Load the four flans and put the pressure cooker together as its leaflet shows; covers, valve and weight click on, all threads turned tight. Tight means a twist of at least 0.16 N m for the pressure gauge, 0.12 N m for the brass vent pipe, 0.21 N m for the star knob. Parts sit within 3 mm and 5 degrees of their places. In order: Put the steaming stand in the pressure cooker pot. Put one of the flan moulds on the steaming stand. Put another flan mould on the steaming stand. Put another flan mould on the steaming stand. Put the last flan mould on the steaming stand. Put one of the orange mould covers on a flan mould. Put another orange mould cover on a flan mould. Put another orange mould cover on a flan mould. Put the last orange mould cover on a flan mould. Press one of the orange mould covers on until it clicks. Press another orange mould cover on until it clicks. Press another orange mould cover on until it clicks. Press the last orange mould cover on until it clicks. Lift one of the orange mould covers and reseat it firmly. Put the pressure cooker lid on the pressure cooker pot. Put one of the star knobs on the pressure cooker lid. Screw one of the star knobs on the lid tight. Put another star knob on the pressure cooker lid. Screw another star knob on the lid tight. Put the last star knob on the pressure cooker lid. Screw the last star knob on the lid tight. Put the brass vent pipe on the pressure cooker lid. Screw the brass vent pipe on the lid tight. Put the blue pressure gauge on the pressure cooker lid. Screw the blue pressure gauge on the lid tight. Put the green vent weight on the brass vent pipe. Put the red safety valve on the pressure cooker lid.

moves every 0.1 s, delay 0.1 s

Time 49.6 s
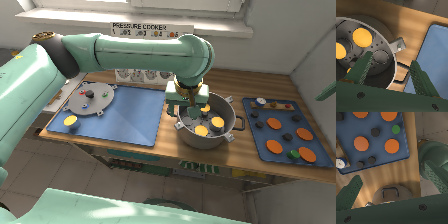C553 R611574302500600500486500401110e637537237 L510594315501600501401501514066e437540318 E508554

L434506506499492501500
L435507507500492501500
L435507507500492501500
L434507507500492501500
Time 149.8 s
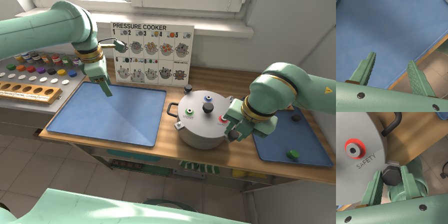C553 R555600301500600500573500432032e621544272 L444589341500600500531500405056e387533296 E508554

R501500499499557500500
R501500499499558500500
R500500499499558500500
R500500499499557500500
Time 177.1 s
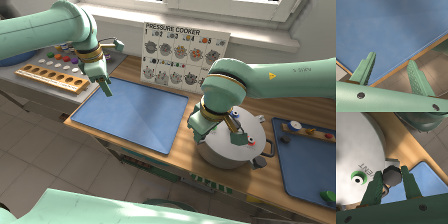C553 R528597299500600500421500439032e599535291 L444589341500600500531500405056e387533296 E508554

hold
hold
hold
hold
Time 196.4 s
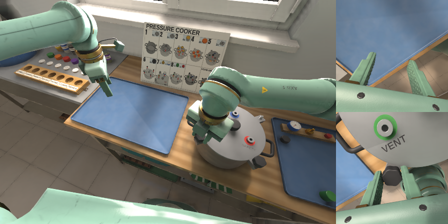C553 R528601299500600500567500426032e599549290 L444589341500600500531500405056e387533297 E508554

R500500499499556500500
R500500499499557500500
R500500500498553500500
R500500500498534500500
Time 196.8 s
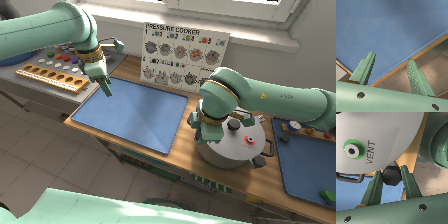C553 R528601299500600501488501401032e598557288 L444589341500600500531500405056e387533297 E508554

hold
hold
hold
R500500500499513500500
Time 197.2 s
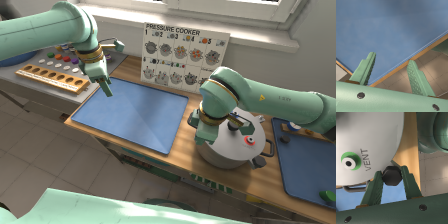C553 R528601299500600501469501405032e598560288 L444589341500600500531500405056e387533297 E508554

R500500500499524500500
R500500500499517501500
hold
hold
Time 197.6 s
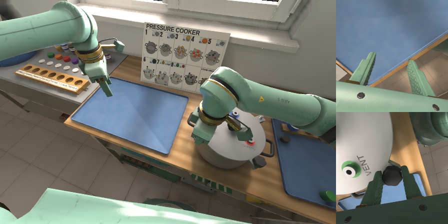C553 R528601299500600500449500414032e597562287 L444589341500600500531500405056e387533297 E508554

R500500501500501500513
hold
hold
hold
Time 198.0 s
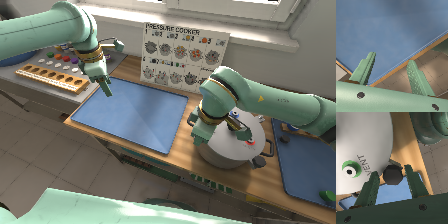C553 R528601299500600500448500414045e597562287 L444589341500600500531500405056e387533296 E508554

R500497499
R500484499
R503472500500497500500
R516472501500483500500
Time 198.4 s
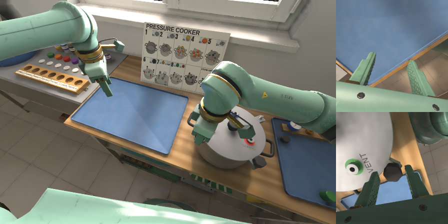C553 R528597299500600500449500414045e597560287 L444589341500600500531500405056e387533296 E508554

R533478503500468500500
R549488504500457500500
R558496505501452500500
R562501506501449500500
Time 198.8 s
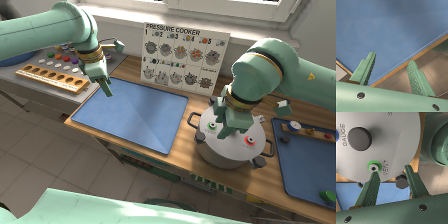C553 R544589301500600500497500400045e609549283 L444589341500600500531500405056e387533296 E508554

R562504506501449499500
R563506506501448499500
R563507506501448499500
R563507507501448499500
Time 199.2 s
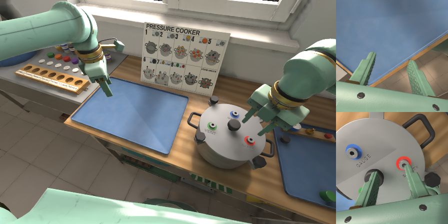C553 R571591304499600500567500426045e627541263 L444589341500600500531500405056e387533296 E508554

R562507507501449499500
R562509507501448499500
R561512507501448499500
R560518507501448499500
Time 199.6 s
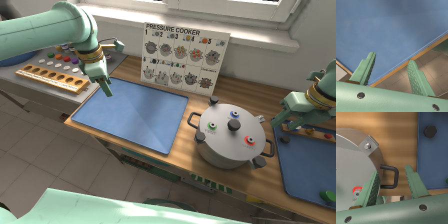C553 R598595307499600500600501494045e635537246 L444589341500600500531500405056e387533297 E508554

R556525506501449499500
R548535505501449499500
R537542504501451499500
R521539503501461499500
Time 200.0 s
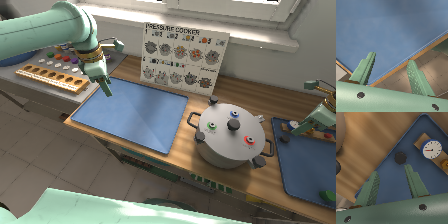C553 R621608309499600500576501565045e636539240 L444589341500600500531500405056e387533297 E508554

R508531501501473499500
R501517500501486499500
hold
hold
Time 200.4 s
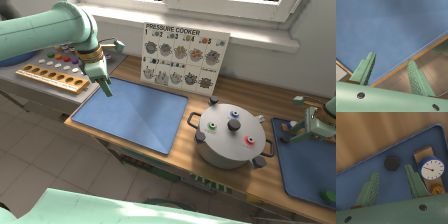C553 R625619309500600500550500587045e636542241 L444589341500600500531500405056e387533296 E508554

R499500500500500500500
hold
R499502500
R499512501
R498522502
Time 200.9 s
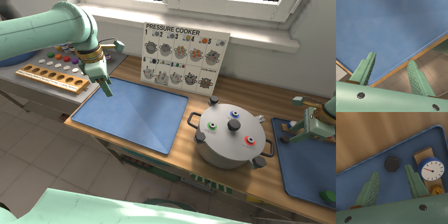C553 R624619310500600500550500587045e636542242 L444589341500600500531500405056e387533297 E508554

R498525501
R499522500
R500512499
R500503499
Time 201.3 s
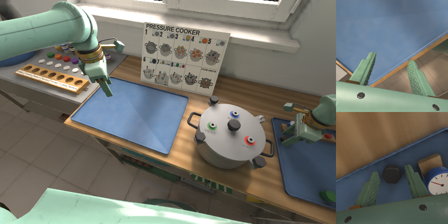C553 R624629310500600500550500587045e635546244 L444589341500600500531500405056e387533296 E508554

hold
hold
R500499500500500500460
R500499500500500500460
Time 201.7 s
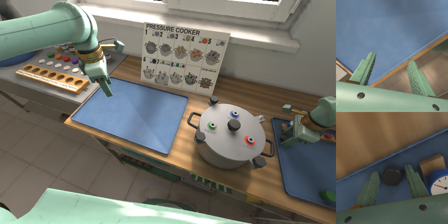C553 R624630310500600500550500587044e635546245 L444589341500600500531500405056e387533297 E508554

R500500500500500500468
hold
R500492499
R500478499
R497464501500489500500
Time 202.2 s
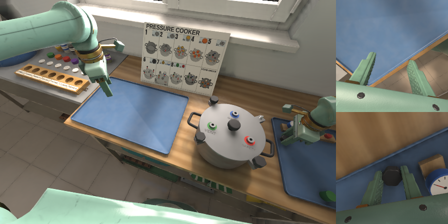C553 R624629310500600500550500587032e635546244 L444589341500600500531500405056e387533296 E508554

R492456503500469500500
R484455506500455500500
R475457508500450500500
R468462511500449500500
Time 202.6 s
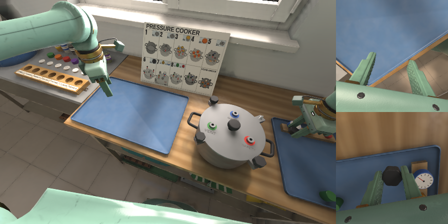C553 R620612312500600501513499599032e636540243 L444589341500600500531500405056e387533297 E508554

R464465513500448500500e494484521
R462469513500450500500
R461470514500450500500
R461476513500452500500
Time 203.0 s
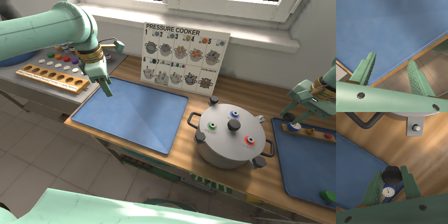C553 R605596317500600500440499580032e633534250 L444589341500600500531500405056e387533296 E508554

R462483513500457500500
R470494510500466500500
R483507506501476500500
R494512502501486501500
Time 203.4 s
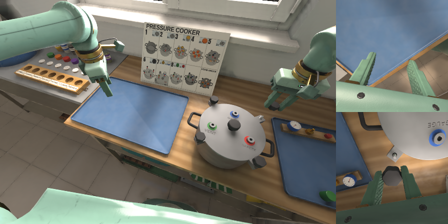C553 R590589322500600500404500530032e628529261 L444589341500600500531500405056e387533296 E508554

R499506500
hold
hold
hold
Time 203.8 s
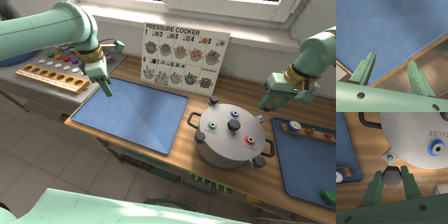C553 R589592323499600500402499517032e628530262 L444589341500600500531500405056e387533297 E508554

R499507492
R498514486
R499513489
R500507496
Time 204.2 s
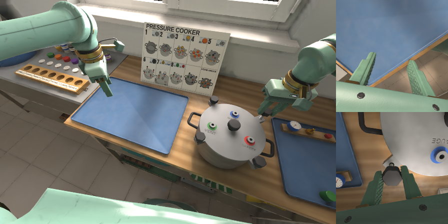C553 R588596320500600500402500518032e629532261 L444589341500600500531500405056e387533297 E508554

R500506500
R500505500
R500503500
hold
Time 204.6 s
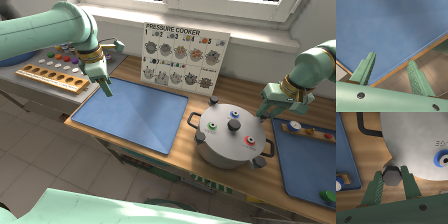C553 R588599319499600500402499518032e629533260 L444589341500600500531500405056e387533296 E508554

hold
R500503499
R500505499500504500500
R500504500500524500500
R500503500499545500500
